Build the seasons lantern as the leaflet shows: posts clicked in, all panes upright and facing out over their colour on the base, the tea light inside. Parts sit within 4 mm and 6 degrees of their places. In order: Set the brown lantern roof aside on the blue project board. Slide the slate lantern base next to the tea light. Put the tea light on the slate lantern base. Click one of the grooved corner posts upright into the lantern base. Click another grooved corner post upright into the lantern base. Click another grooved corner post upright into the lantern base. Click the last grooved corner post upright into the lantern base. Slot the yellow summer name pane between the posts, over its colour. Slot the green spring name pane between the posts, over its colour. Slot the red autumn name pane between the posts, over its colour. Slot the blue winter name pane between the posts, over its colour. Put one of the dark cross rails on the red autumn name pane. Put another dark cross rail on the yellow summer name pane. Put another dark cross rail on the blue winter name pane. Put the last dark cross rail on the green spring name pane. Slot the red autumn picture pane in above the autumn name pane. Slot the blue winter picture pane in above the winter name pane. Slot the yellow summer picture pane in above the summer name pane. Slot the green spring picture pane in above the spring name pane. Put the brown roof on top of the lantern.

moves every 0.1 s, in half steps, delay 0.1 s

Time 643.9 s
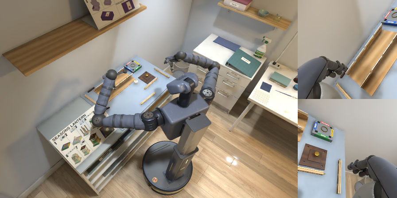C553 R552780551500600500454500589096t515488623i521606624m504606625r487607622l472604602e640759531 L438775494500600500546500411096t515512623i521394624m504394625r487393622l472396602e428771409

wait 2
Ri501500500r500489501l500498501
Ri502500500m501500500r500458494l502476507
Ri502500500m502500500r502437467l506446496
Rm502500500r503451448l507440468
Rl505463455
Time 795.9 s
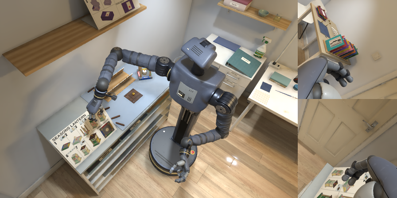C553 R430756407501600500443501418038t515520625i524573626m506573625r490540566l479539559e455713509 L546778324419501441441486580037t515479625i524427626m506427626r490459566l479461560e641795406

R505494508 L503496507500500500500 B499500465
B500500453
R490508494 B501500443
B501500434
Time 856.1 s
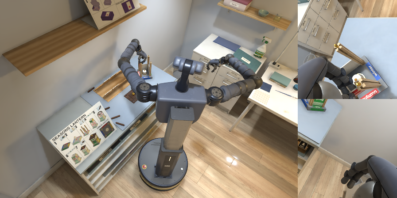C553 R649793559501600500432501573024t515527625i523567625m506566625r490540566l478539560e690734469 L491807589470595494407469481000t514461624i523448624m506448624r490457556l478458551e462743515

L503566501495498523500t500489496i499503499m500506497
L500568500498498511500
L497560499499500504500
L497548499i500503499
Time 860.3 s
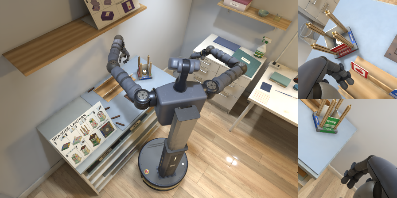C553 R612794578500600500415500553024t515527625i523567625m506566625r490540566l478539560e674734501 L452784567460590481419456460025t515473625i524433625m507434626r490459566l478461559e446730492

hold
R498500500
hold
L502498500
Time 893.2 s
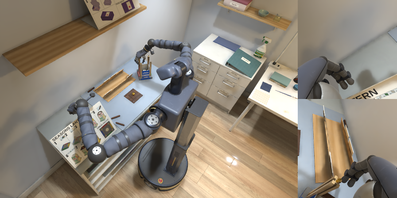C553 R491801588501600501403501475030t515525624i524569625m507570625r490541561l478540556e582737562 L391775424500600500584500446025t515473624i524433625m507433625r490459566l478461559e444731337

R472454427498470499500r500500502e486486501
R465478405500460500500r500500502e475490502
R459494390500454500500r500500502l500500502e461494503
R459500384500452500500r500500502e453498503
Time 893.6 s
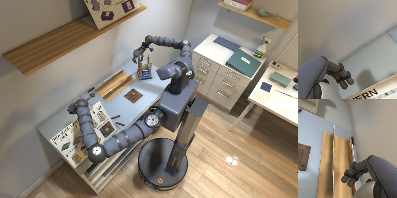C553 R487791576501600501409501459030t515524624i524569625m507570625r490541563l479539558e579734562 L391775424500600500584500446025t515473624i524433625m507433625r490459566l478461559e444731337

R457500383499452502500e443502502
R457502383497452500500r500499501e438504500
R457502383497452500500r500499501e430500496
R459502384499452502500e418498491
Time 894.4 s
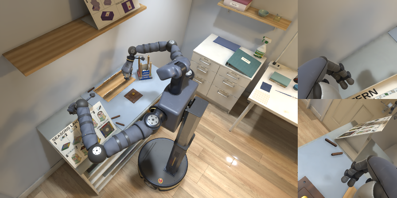C553 R467791524500600501462501407030t515524624i524569625m507570625r490540566l478539559e550733559 L391775424500600500584500446025t515473624i524433625m507433625r490459566l478461559e444731337

R459500384497452500500e397508455
R459500384498452499500e397504445
R459502384500452500500e398508435
R459502384499452502500e401508425
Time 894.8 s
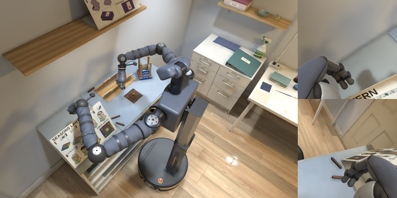C553 R458791499501600500497500400030t515524624i524569625m507570625r490540566l478539559e528734550 L391775424500600500584500446025t515473624i524433625m507433625r490459566l478461559e444731337

R459506387499452502500e403510413
R462514393500456500500e410514406
R468534410500464500500
R476560433500472500500
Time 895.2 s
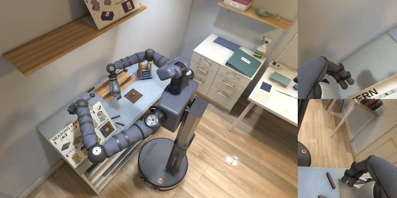C553 R450793475500600500532500405030t515524624i524569625m507570625r490540566l478539559e508737532 L391775424500600500584500446025t515473624i524433625m507433625r490459566l478461559e444732337

R487588463499484502500
R494608485499494502500e487556468
R498618499
R500620500502500501500e503580471
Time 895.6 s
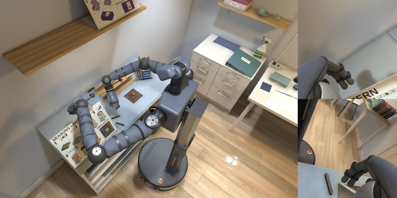C553 R446810465501600499545499411030t515524624i524569625m507570625r490540566l478539559e500747519 L391775424500600500584500446025t515473624i524433625m507433625r490459566l478461559e444732337

R503614500e507588470
R501600498e508576465
R500572500e505546473
R502546501
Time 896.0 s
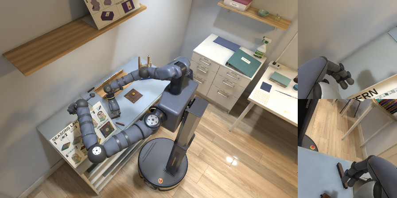C553 R446832465501600500545500411030t515524624i524569625m507570625r490540566l478539559e501764512 L391775424500600500584500446025t515473624i524433625m507433625r490459566l478461559e444731337

R500520503
hold
R500500500
hold
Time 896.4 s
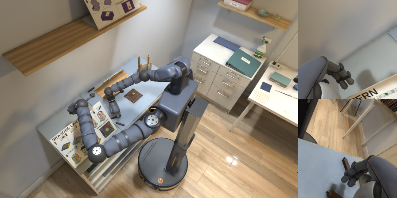C553 R446840465500600500545500411030t515524624i524569625m507570625r490540566l478539559e501767510 L391775424500600500584500446025t515473624i524433625m507433625r490459566l478461559e444731337

Rt500504500i500496500m500496500
R500508500t500505500m500495500
R500516500t500505500i500495500m500495500
R500526500500502500500t500504500i500495500m500495500
R496532502500504500500t500504500i500495500m500495500
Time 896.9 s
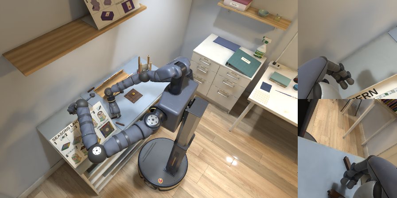C553 R446842465500600500545500411021t515529624i524565625m507565625r490540566l478539559e501768509 L391775424500600500584500446025t515473624i524433625m507433625r490459566l478461559e444731337

R497530500t500504500i500495500m500495500
R498520499500502500500t500504500i500495500m500495500
R500510500t500504500i500495500m500495500
Rt500499500i500499500m500495500
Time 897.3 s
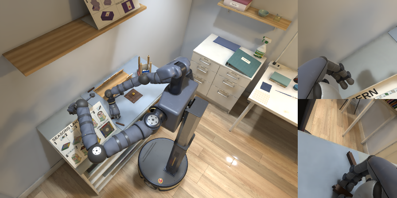C553 R445848465500600500543500410010t515533625i524559626m507558625r490540566l478539559e501771505 L391775424500600500584500446025t515473624i524433625m507433625r490459566l478461559e444731337

Rt500504499i499498499m500499499
Rt501510497i499496498m499497498r500500498l501500498
Rt502516495i499494498m499496497r500500497
Rm499494497r500500497l501500497
Ri499493498r500500497
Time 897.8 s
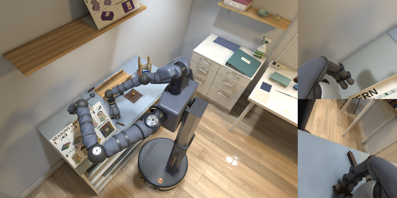C553 R446848465500600500543500410008t515534624i524558625m506557625r490540565l479539558e501772505 L391775424500600500584500446025t515473624i524433625m507433625r490459566l478461559e444731337

Rr500500497l500500498
Rr500500497l500500498
hold
R500498500t501514495r500501497l500501498
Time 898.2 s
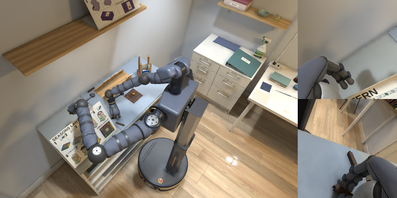C553 R446848465500600500543500410007t515535624i524558625m506557625r490540561l479539555e501772505 L391775424500600500584500446025t515473624i524433625m507433625r490459566l478461559e444731337

R500488500
R500474500r500501498l500501498
R499448502
R500420500i498493497r499501498l500501498e500456544
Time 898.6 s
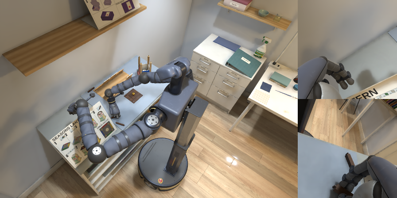C553 R446845465500600500543500410007t515535624i524558625m506557625r490541558l478541553e501770506 L391775424501600500584500446025t515473624i524433625m507433625r490459566l478461559e444731337

R502396501e498442548
R502384501e498438543
R500378500t502513496r500502499e497436534
R500378500
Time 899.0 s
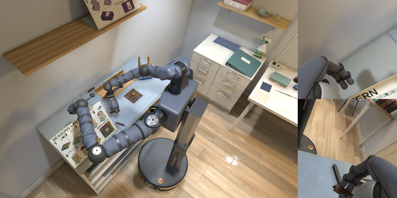C553 R445822465500600500543500410007t515535624i524558625m506557625r490542556l478542551e501759516 L391775424500600500584500446025t515473624i524433625m507433625r490459566l478461559e444731337

R502382504500504500500
R505390512498510499500
R513410534498522499500e529456553
R520432556500536500500e546460573
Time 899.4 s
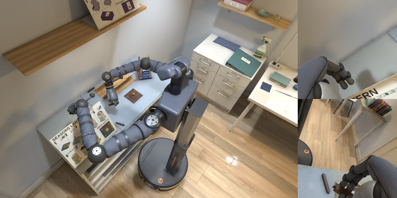C553 R446798467500600500538500407007t515535624i524558625m506557625r490543555l478542551e502747523 L391775424501600500584500446025t515473624i524433625m507433625r490459566l478461559e444731337

R527458577500552500500e569472589
R531476591498562499500e590486594
R534486596498564499500e598490588
R535490598498564499500e602484578
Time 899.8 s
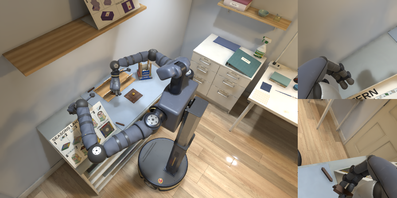C553 R451790482500600500505500400007t515535624i524558625m506557625r490543555l478542551e516741540 L391775424501600500584500446025t515473624i524433625m507433625r490459566l478461559e444731337

R535492595500566500500
R532488595500566500500
R534490596500566500500
R535490598500566500500
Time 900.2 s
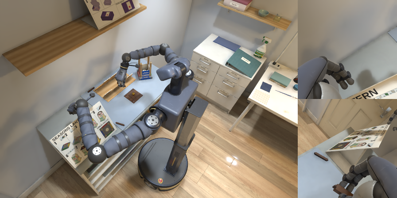C553 R459787505500600500453500412007t515535624i524558625m506557625r490543555l478542551e539738555 L391775424500600500584500446025t515473624i524433625m507433625r490459566l478461559e444732337

R534490596500566500500e596476526
R532492595500566500500
R532494595501564498500
R535496595501564498500
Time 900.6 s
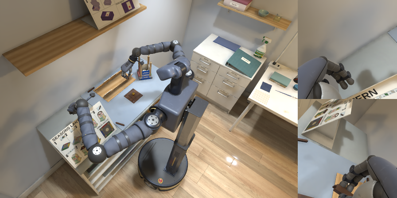C553 R466786526499600500417499445007t515535624i524558625m506557625r490543555l478542551e559734561 L391775424500600500584500446025t515473624i524433625m507433625r490459566l478461559e444732337

R534498596500566500500
R534502596500566500500
R534504596500566500500e557494498
R534504596500566500500e545492496
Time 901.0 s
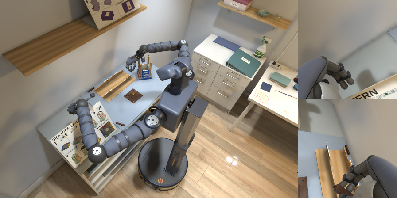C553 R474786546500600500401500490007t515535624i524558625m506557625r490543555l478542551e575733562 L391775424500600500584500446025t515473624i524433625m507433625r490459566l478461559e444732337

R532502595500566500500
R532504595501566498500
R532502595501566498500
R534504596500566500500
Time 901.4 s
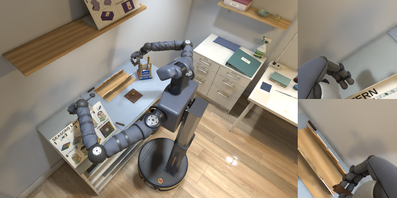C553 R481786567500600500407500538007t515535624i524558625m506557625r490543555l478542551e584733561 L391775424500600500584500446025t515473624i524433625m507433625r490459566l478461559e444732337

R534504596500568500500
R532504595501566498500t501513496
R532506595501566498500e485496503
R532510592501564498500e479496503
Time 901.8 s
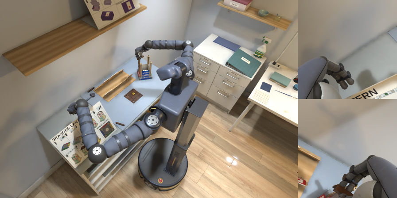C553 R488787588500600500436500577007t515535624i524557625m506557625r490543555l478542551e585734561 L391775424500600500584500446025t515473624i524433625m507433625r490459566l478461559e444732337

R528520581502556501500e473500504
R523528566502546501500
R514526543501530498500
R508522522501518498500
